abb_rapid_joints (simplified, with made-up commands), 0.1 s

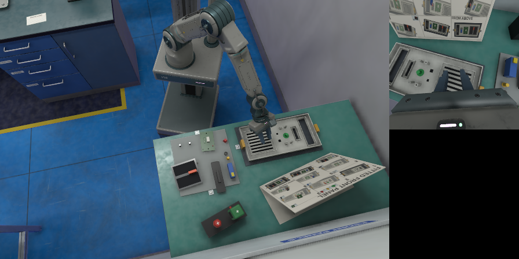R joints -52 37 3 106 -66 7 -108, 446 492 110, 41 40 -82, 70 -71 0, 28. Torso joints 542. Base. Camera 878 272 1176, -36 -10 -93, -19 98 -3
MoveAbsJ [-51.5,36.5,2.9,106.0,-66.0,7.3,-107.6], v10, fine, tool0;
g_MoveTo 28.5;
Set_torso [542.3];
Set_base [0.0,0.0,0.0];

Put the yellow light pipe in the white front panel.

MoveAbsJ [-46.3,34.7,1.2,109.7,-68.6,2.2,-109.9], v400, fine, tool0;
